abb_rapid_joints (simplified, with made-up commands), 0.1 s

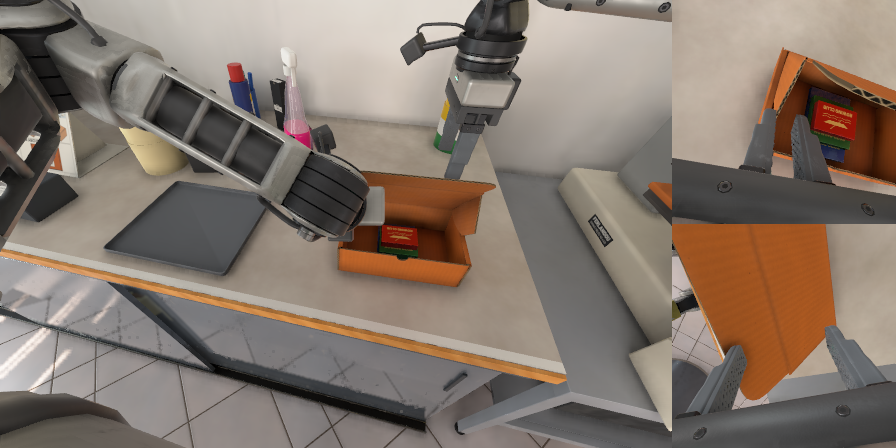R joints 112 16 -102 73 -68 92 -39, 501 -64 249, 0 0 -100, 100 7 0, 74. L joints 106 28 -111 130 -130 84 120, 434 79 158, 69 3 -73, 15 -98 10, 16. Torso joints 484. Base. Head 14 46. Camera 118 19 458, 68 17 -72, 25 -97 0
T_ROB_R: MoveAbsJ [112.1,16.4,-101.6,73.3,-68.2,91.7,-39.3], v10, fine, tool0;
T_ROB_R: g_MoveTo 73.8;
T_ROB_L: MoveAbsJ [105.8,27.7,-111.4,129.6,-130.4,83.6,119.7], v10, fine, tool0;
T_ROB_L: g_MoveTo 16.3;
Set_torso [483.8];
Set_base [0.0,0.0,0.0];
Set_head [14.3,45.7];

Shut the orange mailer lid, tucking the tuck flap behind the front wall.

T_ROB_R: MoveAbsJ [112.1,16.4,-101.7,73.4,-68.3,91.7,-39.2], v20, fine, tool0;
T_ROB_R: g_MoveTo 74.0;
T_ROB_L: MoveAbsJ [104.8,39.8,-108.5,132.5,-125.2,73.7,115.2], v500, fine, tool0;
T_ROB_L: g_MoveTo 12.0;
